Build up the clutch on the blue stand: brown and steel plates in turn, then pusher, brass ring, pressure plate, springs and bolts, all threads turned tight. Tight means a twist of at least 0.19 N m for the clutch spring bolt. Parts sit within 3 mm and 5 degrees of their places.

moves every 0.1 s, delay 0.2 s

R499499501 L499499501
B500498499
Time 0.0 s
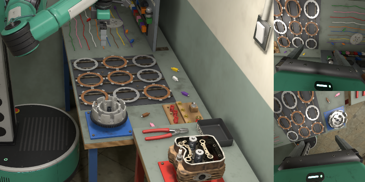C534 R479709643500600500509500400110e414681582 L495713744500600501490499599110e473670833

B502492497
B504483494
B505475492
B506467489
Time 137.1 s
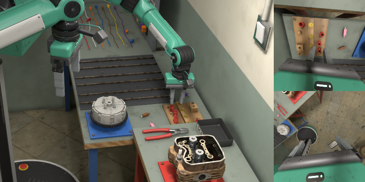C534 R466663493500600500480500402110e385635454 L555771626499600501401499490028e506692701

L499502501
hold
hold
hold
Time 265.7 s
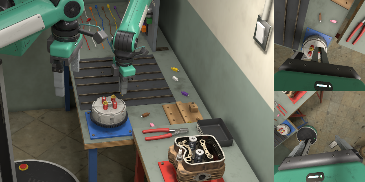C534 R466663493500600500480500402110e385634454 L499749608500600500544500410009e515668696

L491505496500492500500
L495505499499496500500
L498504500
hold
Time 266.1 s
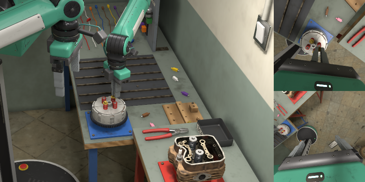C534 R466663493500600500480500402110e385634454 L494750605500600500561500421009e515672691

hold
hold
hold
hold
hold
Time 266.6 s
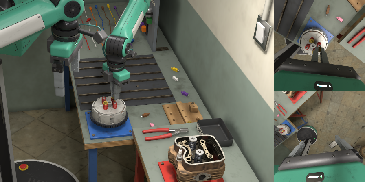C534 R466663493500600500480500402110e385634454 L493752604500600500562500422009e515673691

L500502502
L500505502501500500500
L500506502
L499506501
L499505501
L499505501
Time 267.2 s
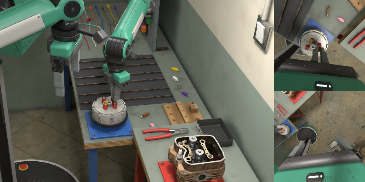C534 R466663493500600500480500402110e385634454 L494753604500600501562500422009e515674691

hold
hold
hold
L500500502
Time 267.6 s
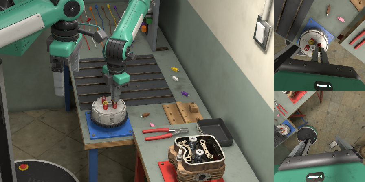C534 R465663493500600500480500402110e385634454 L493755604500600500562500422009e515675691

L500497502
L499493502
L499491501
L499494501
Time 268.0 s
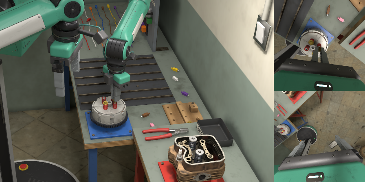C534 R466663493500600500480500402110e385634454 L494754605500600501562500422009e515675691

L499497501
hold
hold
hold
hold
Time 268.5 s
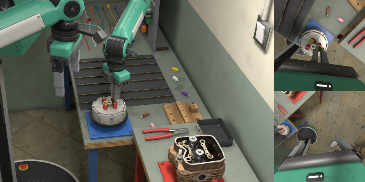C534 R466663493500600500480500402110e385634454 L494752605500600501562500422009e515673691

hold
L499501501
L499504501499500500500
L499505501
L499505501
L500505501
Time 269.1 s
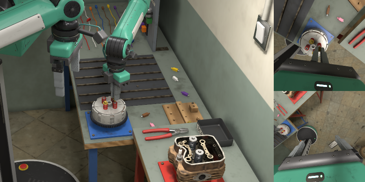C534 R466663493500600500480500402110e385634454 L493753605500600500562500422009e515674691

L500505501
L499503501
hold
hold
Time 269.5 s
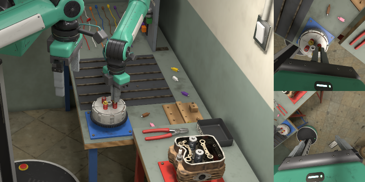C534 R466663493500600500480500402110e385634454 L494756605500600500562500422009e515675692

L499501501
L499503501500504500500e501498497
L499503501500522500500e503492495
L499501500499542500500
L499501500499552500500e504485492
